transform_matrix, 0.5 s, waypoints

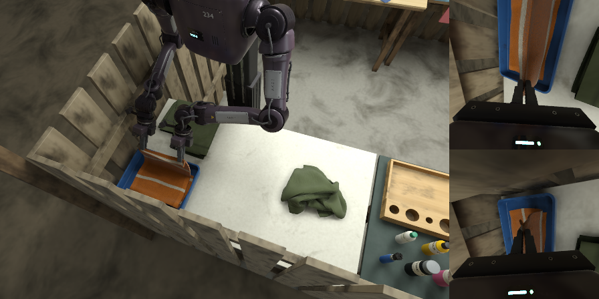R 465 -201 153, 58 0 -81, -81 -11 -58, 4. L 439 -15 153, 58 8 -81, -80 -11 -58, 4. Base. Camera 737 483 1211, -35 -29 -89, -48 87 -9
right matrix: 0.093 -0.807 0.583 0.465 -0.993 -0.114 0.000 -0.201 0.067 -0.579 -0.813 0.153; gripper: 0.004
left matrix: 0.136 -0.805 0.578 0.439 -0.991 -0.113 0.076 -0.015 0.004 -0.583 -0.812 0.153; gripper: 0.004
base: 0.000 0.000 0.000

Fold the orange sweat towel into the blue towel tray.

right matrix: 0.095 -0.854 0.512 0.489 -0.993 -0.119 -0.014 -0.197 0.073 -0.507 -0.859 0.129
left matrix: 0.143 -0.852 0.504 0.463 -0.990 -0.123 0.073 -0.009 0.000 -0.509 -0.860 0.128
